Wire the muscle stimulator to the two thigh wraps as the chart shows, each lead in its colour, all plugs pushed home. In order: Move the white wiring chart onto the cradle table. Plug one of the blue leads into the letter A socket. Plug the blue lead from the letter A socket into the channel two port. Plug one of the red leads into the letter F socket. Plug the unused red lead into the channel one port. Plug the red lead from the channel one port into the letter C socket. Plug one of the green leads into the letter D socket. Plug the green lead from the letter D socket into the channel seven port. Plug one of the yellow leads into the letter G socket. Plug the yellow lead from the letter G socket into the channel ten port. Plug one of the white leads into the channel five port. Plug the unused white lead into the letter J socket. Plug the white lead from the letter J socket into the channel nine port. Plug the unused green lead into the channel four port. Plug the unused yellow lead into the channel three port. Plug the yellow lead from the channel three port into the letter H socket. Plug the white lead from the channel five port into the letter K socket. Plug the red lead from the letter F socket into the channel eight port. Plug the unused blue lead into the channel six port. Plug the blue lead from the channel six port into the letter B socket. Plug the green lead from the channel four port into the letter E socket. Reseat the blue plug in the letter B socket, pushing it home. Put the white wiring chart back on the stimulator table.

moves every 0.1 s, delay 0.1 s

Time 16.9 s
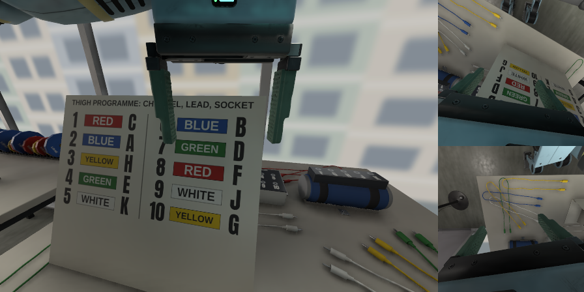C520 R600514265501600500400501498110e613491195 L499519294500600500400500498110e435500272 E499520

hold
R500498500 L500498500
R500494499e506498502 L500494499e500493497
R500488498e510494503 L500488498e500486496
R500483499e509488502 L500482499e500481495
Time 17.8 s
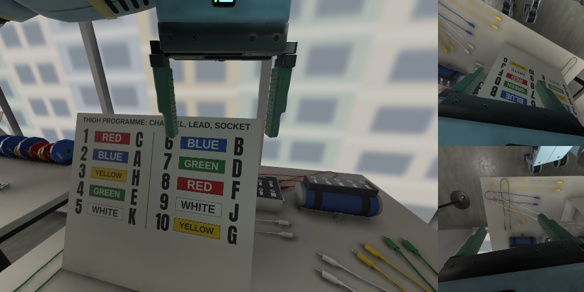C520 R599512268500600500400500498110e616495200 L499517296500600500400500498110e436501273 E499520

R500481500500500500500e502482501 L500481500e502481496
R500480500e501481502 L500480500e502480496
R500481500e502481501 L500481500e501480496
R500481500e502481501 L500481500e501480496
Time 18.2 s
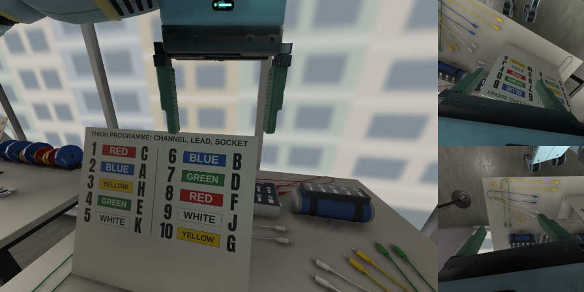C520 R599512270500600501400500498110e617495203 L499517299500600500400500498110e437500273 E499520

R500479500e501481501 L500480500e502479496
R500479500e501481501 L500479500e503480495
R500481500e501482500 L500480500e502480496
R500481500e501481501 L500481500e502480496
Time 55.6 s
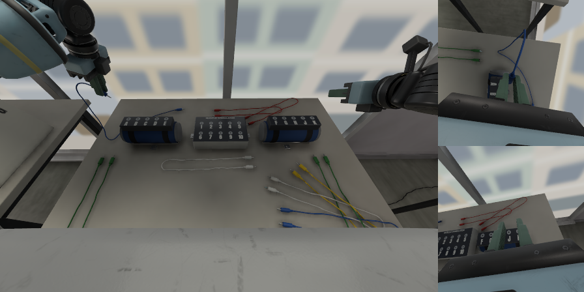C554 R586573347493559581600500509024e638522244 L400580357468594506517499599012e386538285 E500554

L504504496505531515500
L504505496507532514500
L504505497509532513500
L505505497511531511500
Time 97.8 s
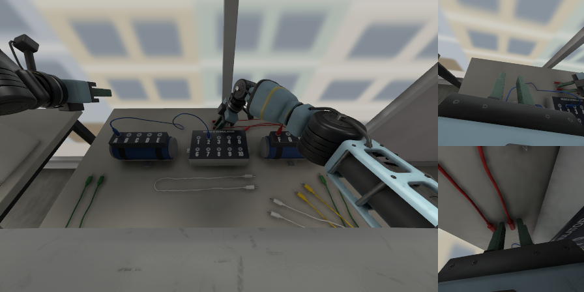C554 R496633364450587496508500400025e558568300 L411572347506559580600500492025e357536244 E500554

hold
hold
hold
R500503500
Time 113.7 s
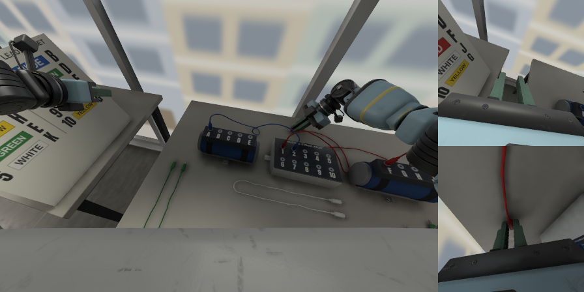C554 R583630360452588498504500400011e608560287 L411572346507559580600500492025e357535244 E500554

R508456498501500483500
R506448497501498481500e506455497
R502446496501495480500
R494448493501490481500
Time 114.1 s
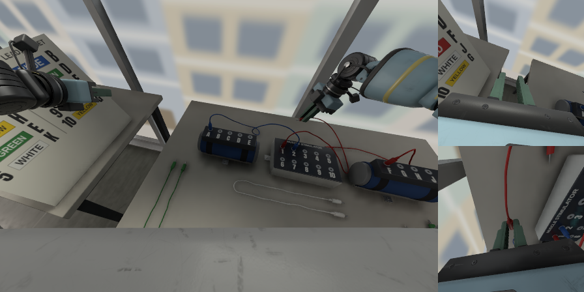C554 R586611359475597499506501400011e612545285 L411572347506559580600500492025e357535244 E500554

R485454489501486483500
R477458488503483484500
R472464486504480484500
R468472485506479484500
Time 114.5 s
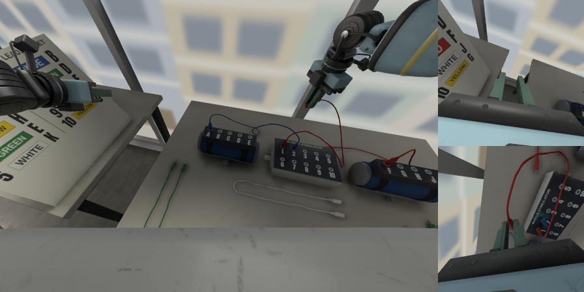C554 R578591355501600501529501404011e610530285 L411572347506559580600500492025e357535244 E500554

R465478485507479484500
R463484484508478484500
R461489484510478484500e483478502
R459493484512477485500e480479503
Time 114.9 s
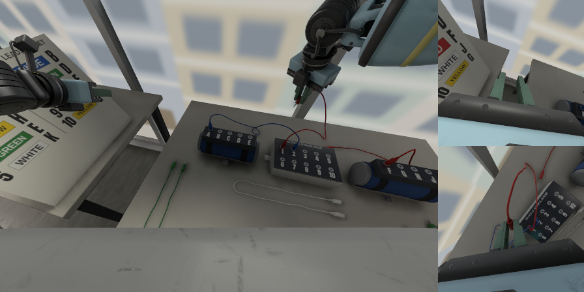C554 R563582348523596517559500419011e605519285 L411572347506559580600500492025e357535244 E500554

R457495484513477487500
R456497484513477489500
R455497485514477489500
R454499485516477490500e472487506
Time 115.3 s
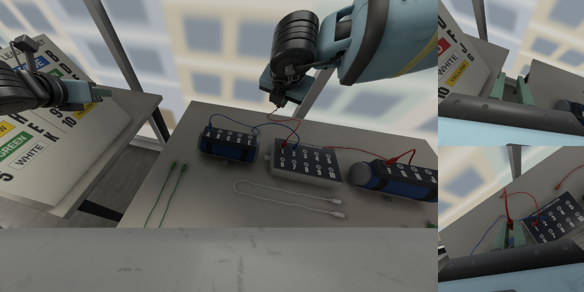C554 R544579341530584545583500445011e597512286 L411572347506559580600500492025e357535244 E500554

R452500484516477492500e470488506
R451501483516478494500e468494508
R451504483516479496500e466500510
R454513484515480497500e463506512
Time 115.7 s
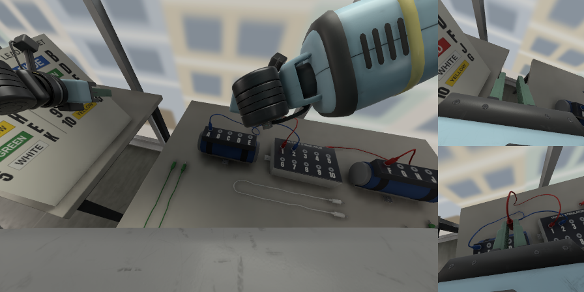C554 R522579334518566573597500476011e583507289 L411572347506559580600500492025e357535244 E500554

R460523486514483498500e462514514
R473531491510488499500e469521514
R487534496505493500500e480524512
R496527500502496500500
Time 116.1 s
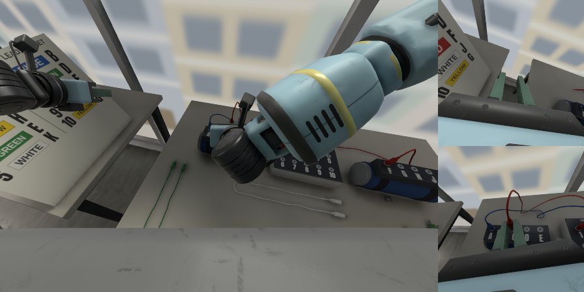C554 R508590329501552586600500498011e568513295 L411572346506559580600500492025e357535244 E500554

R500517500
R500507500500500500500
R500502500
hold
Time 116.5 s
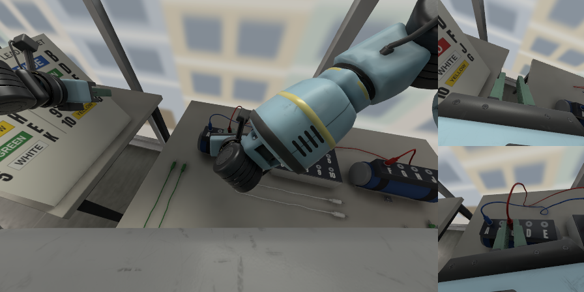C554 R507596329500550586600500500011e565519297 L411572346507559580600500492025e357535244 E500554

hold
hold
hold
R503501502501500500500
R505502504502500500500
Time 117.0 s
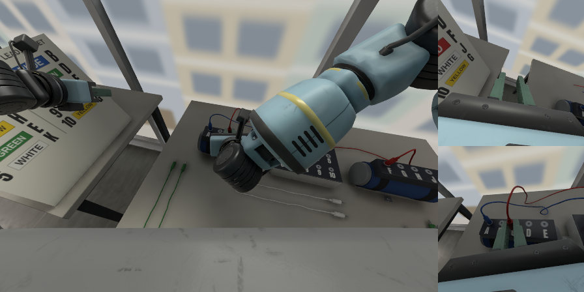C554 R507596329500550586600500500011e565519297 L411572346507559580600500492025e357535244 E500554

R504502507
R501501510501500500500
R500500510
R500500509
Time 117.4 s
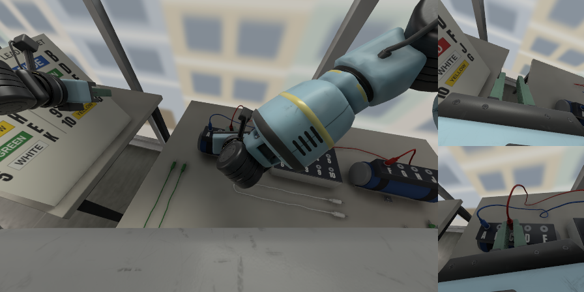C554 R509597332500549587600500500011e566520298 L411572346507559580600500492025e357535244 E500554

R500501505e500499500
R500503502e498499500
R500504502
R500504502
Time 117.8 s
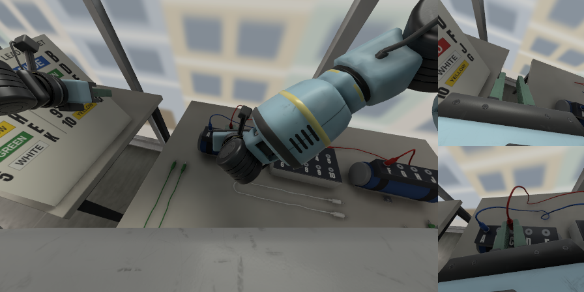C554 R509598334500549587600500500011e566520298 L411572346506559580600500492025e357535244 E500554

R499503501
R500505500
R500509500
R500511501
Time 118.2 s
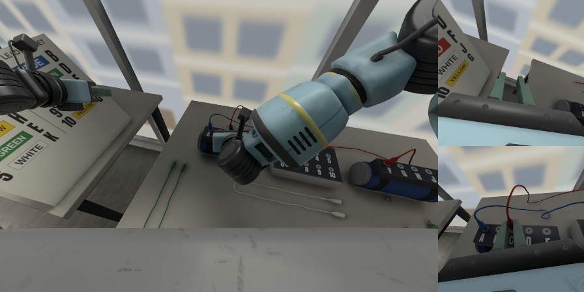C554 R509599334500548588600500500011e566521298 L411572346507559580600500492025e357535244 E500554

R500511501
R500513501
hold
R500509501
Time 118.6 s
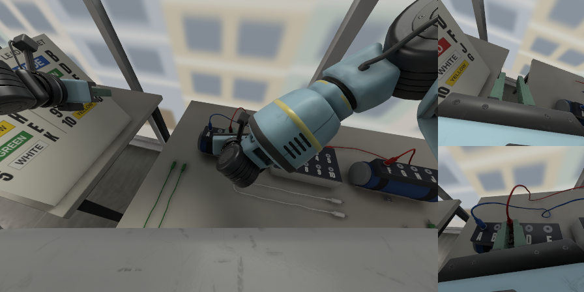C554 R508602335500547588600500500011e565524299 L411572347506559580600500492025e357535245 E500554

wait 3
R500504501
R500499501498500500500e499493498
R500498501e499493498
Re502499500
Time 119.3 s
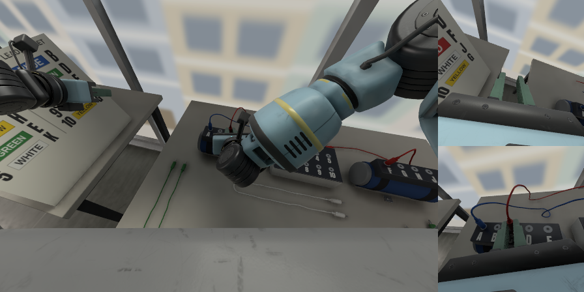C554 R508601334500548588600500500011e565523299 L411572346506559580600500492025e357535244 E500554

hold
hold
hold
hold
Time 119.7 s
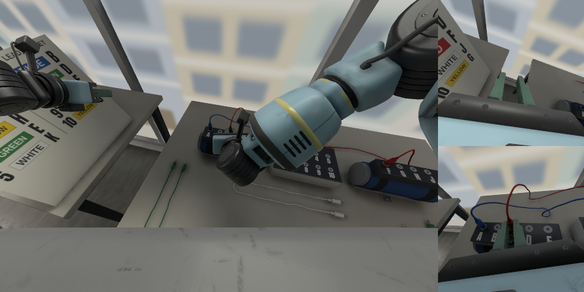C554 R508602335500549587600500500011e565523299 L411573347507559580600500492025e357535244 E500554

R500498501501500500511 L504503496498495500500
R500497499 L508508492496490500500
R501495491 L513514488493482500500
R501491482499500500503 L516518484490474499500
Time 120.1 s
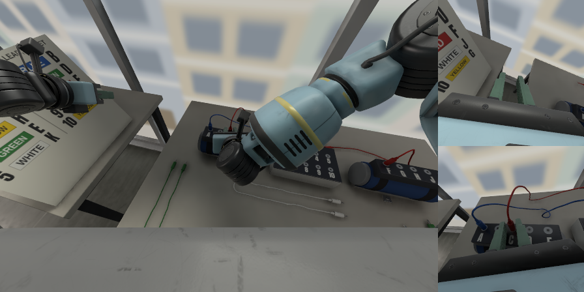C554 R508601335500548588600500500022e565523299 L413574345501561579600500499025e358534247 E500554

R503475475e502479492 L518519481489470497500
R508459472e510467487 L517518481488468496500e533482544
R512447481499499500500e525461480 L515517481488468495500e536484540
R517441494498499500500e541461474 L515515482489468494500
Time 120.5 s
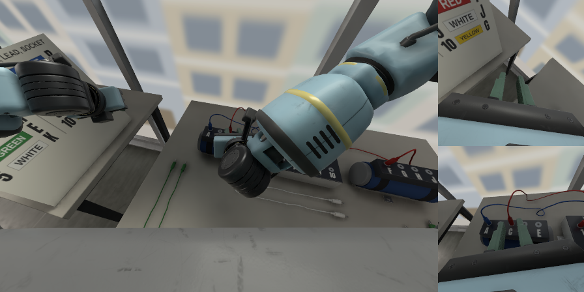C554 R510590325500549587600500500025e568514295 L420582337473574562591499541025e370527265 E500554

R527445504498499500500e560479474 L516516482490468492500
R536452511498498500500e574500474 L517515483491467491500
R548466516498498500500e578512469 L517515483492467490500
R556478518498498500500e576522464 L517513484494468489500
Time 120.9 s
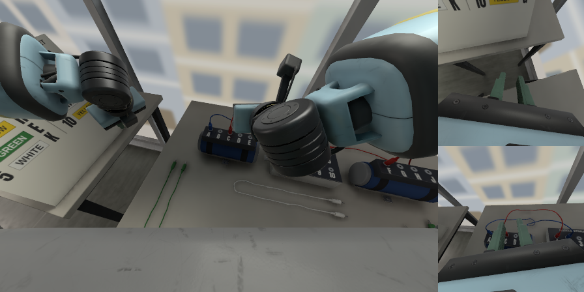C554 R522566326498551586600500502025e592505284 L427588329458585532561500579025e383525279 E500554

R560490519498498500500e571532461 L517513484495468488500
R561497520498498500500e563540459 L518514485496468487500
R562500521498498500500e553540456 L518514486498468487500
R563501521498498499500e541533455 L519513486500468488500
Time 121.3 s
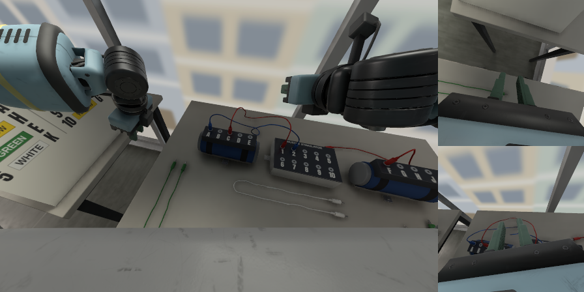C554 R547560334495555584600501505025e623518267 L435594322465593506516500599025e387528284 E500554

R562503520498499499500e531526458 L519512486501468488500
R560507519498499500500 L519513487503468487500
R550515516499499500500 L520513488504468488500
R539523513499499500500 L521513488505468488500
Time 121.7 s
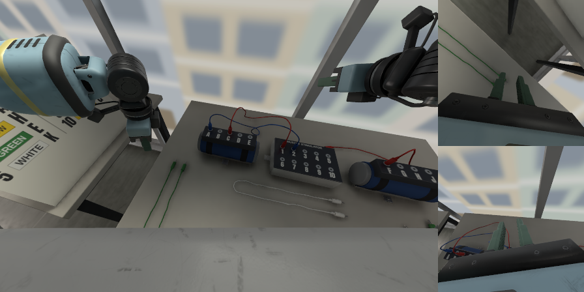C554 R575562343493557582600500508025e638531249 L443600316483598495468499595025e385533284 E500554

R523521508 L521513489507468489500e493506495
R511515504 L521514488508468490500
R503508501 L521515488509468491500
L522516488509468492500
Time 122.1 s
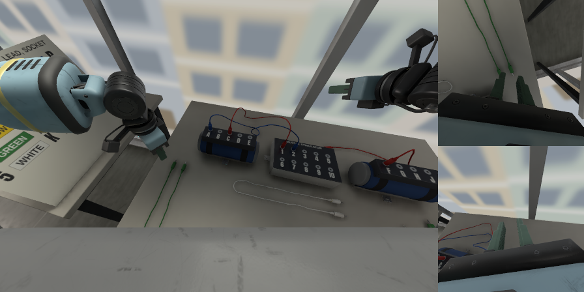C554 R586571347493558581600500509025e641537244 L453606311500600501427499568025e382537282 E500554

L522514488509472494500
L520513488508476496500
L514510491506483497500e512504509
R500500500 L509506495503490498500
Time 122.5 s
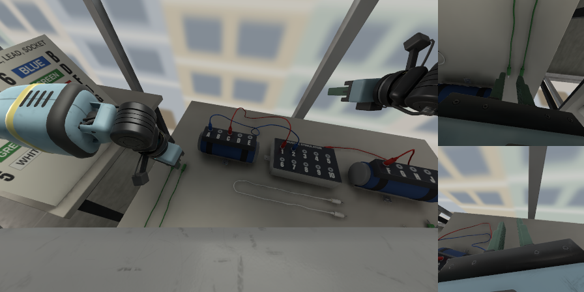C554 R587572347493558581600500509025e641537244 L461612307505599515407500536025e385542285 E500554

L504502498
hold
L500501500500500500500
hold
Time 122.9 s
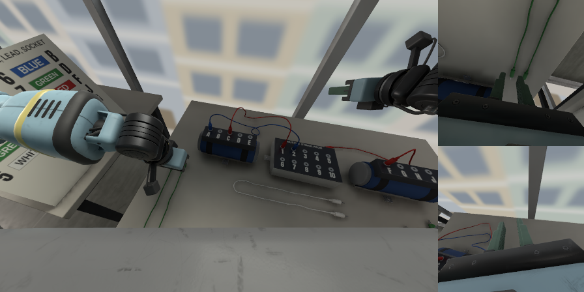C554 R587571346493558581600500509025e641537244 L464614305505598520403500523025e387541286 E500554

L500500500
hold
hold
L499505503502500500500
L499511507506499499500
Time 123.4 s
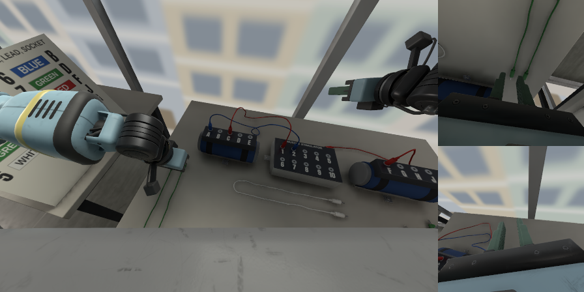C554 R587572346493558581600500509025e641537244 L464614305505598521403500523025e387542286 E500554

L499518511511499498500
L499523515516500496500
L500524515517500496500
L500523513515499496500
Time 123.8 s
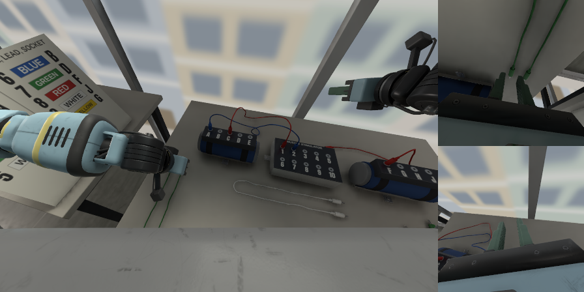C554 R587572346493558581600500509025e641537244 L464623310509592538403500523025e386548285 E500554

L501521510509500498500e501518499
L501517506504500499500e503510501
L501511503
L500507502
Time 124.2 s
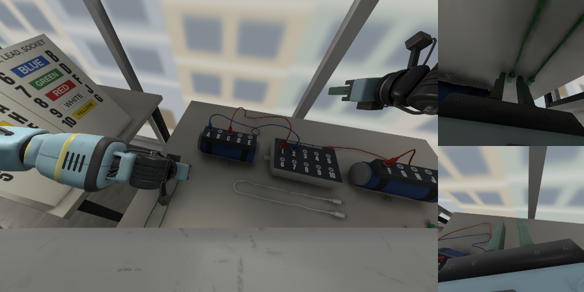C554 R587571346493558581600500509025e641537244 L464630314511587549403500522025e386556285 E500554

hold
L500506502500500500475
hold
L500506502499500500500
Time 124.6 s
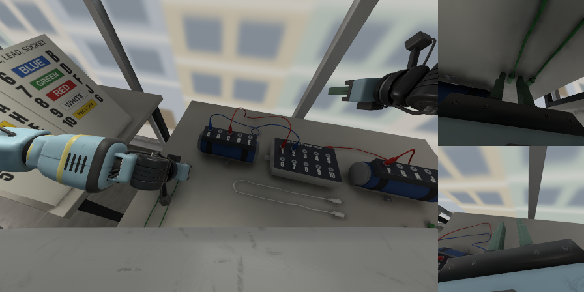C554 R587572347493558581600500509025e641537244 L464631314511586550402499522019e386556285 E500554

hold
L500506501
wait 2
L499495499497500501500
L498483497494500502500
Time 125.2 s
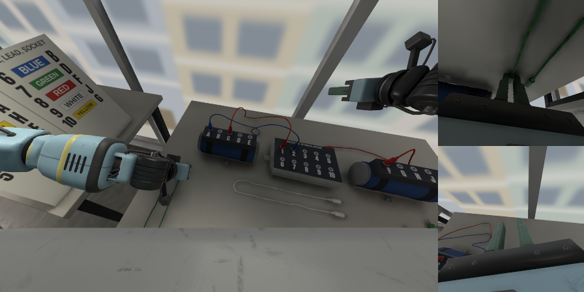C554 R587572347493558581600500509025e641537244 L464631314511586550402499522011e386556285 E500554

L498467495488500503500
L498457492482500504500e502460502
L500452491481505506500
L502450492481512506500
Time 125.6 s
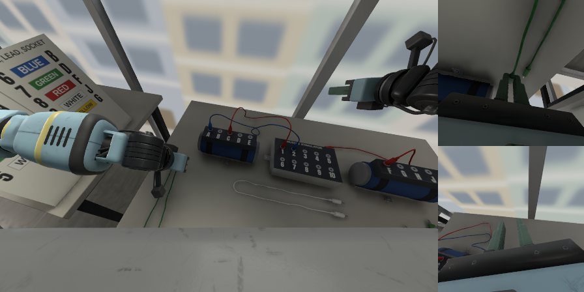C554 R587571347493558581600500509025e641537244 L463619312507594534402499522011e386545285 E500554

L505456494483519506500
L507462496486526506500
L508468498488530507500
L509471499489531508500
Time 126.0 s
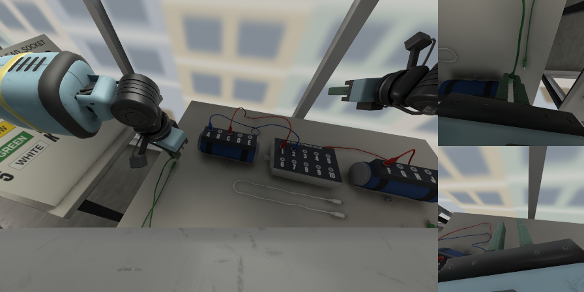C554 R587572347493558581600500509025e641537244 L465602309504599511410499543011e389533286 E500554

Re500501500 L510475500491532510500e529484513
L511478502492533511500e532485513
Re500498500 L513482503493534511500e535487512
L514485504494534512500
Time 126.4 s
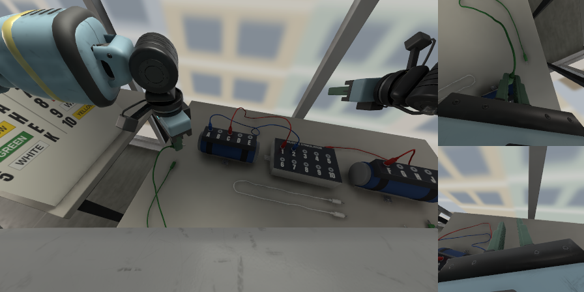C554 R587572346493558581600500508025e641537244 L469588309490599495445499583011e401526291 E500554

L515487506497533513500
L516489507498533513500
L517491507500534513500e539480502
L517493508501534513500e538476498
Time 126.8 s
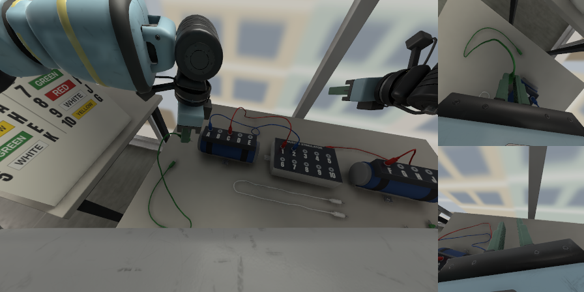C554 R587571346493558581600500509025e641536244 L475582311472596497487499599012e418522296 E500554

L519495509503533512500e536479496
L520497510504533512500e534481494
L521497511506534511500e530483493
L523497511507534510500
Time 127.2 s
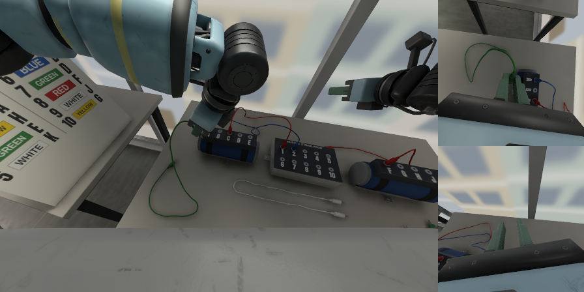C554 R587572346493558581600500508025e641536244 L484579316456588521543500590012e434513295 E500554

L524498511509533509500
L525500511510533508500
L526500510511533507500
L528501510511533506500
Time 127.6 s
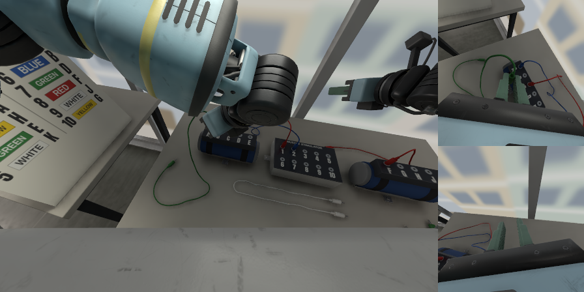C554 R587572346493558581600500509025e641536244 L495579321463577553582500558012e443509293 E500554

L530503510512533504500
L530506509512533502500
L527513508512533501500
L523520506512531500500
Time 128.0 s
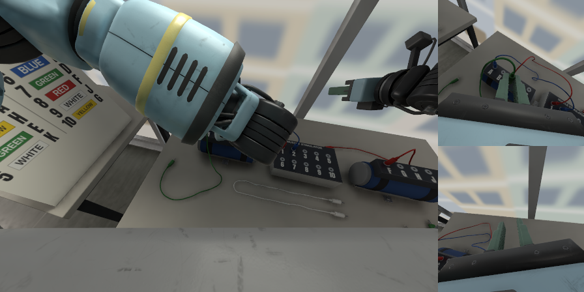C554 R587572346493558581600500509025e641536244 L507580325491563577599500511012e445509292 E500554

L516527503509523499500
L508531500505515498500
L503525500502508499500
L501517500
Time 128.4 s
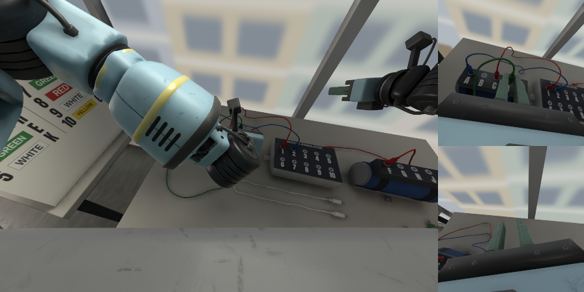C554 R587572346493558581600500509025e641536244 L515591327521552583597501475012e444516296 E500554

L500508500
hold
hold
L500500500
